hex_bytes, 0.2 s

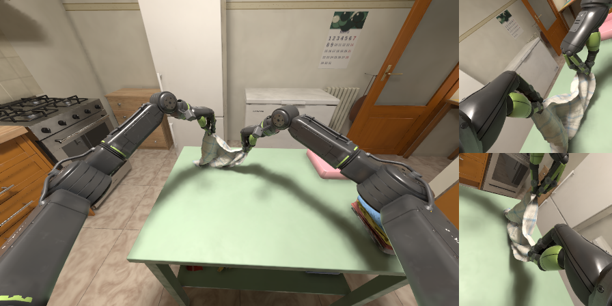R 71 364 530, -9 99 11, -67 -14 73, 0, tips 14 44 123, 22 49 125, 4 49 126, -13 47 122, -28 49 109. L -76 302 580, 24 94 23, -68 33 -66, 0, tips 15 -39 125, 22 -51 126, 7 -50 126, -13 -47 122, -28 -49 109. Base. Camera 1309, 0 58 81, 100 0 0

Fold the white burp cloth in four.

7E57A06AF7B582C6C2FFF80080080080080080080080080080080080080080080084C8397027F47FF7C7FEA800800800800800800800800800800800800800800800800800800
